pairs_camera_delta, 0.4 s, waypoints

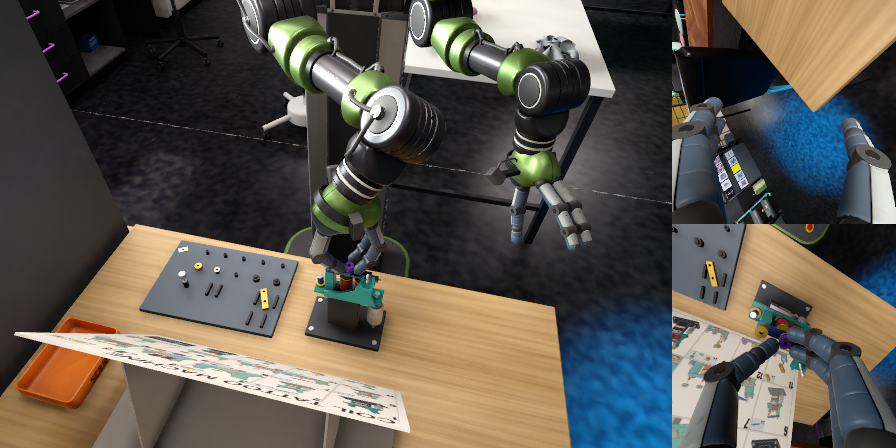R 18 58 653, 4 69 73, 95 -25 18, 9, tips 0 -14 145, 12 12 146, -12 13 146. L 339 21 713, 20 98 6, -21 -1 98, 126, tips 0 75 145, 12 -74 147, -12 -74 147. Base. Camera 1533, 1 -69 -72

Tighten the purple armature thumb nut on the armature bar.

R: position x=+0 y=+0 z=-2 rotation rx=+0.4 ry=-22.1 rz=-22.9 grip=+2 thumb thumb_x=+0 thumb_y=-1 thumb_z=+0 index index_x=+0 index_y=+2 index_z=+0 middle middle_x=+0 middle_y=+1 middle_z=+0 | L: position x=+0 y=+0 z=+0 index index_x=+0 index_y=+0 index_z=+0 middle middle_x=+0 middle_y=+0 middle_z=+0 | base forward=+0 left=+0 turn_left=+0.0
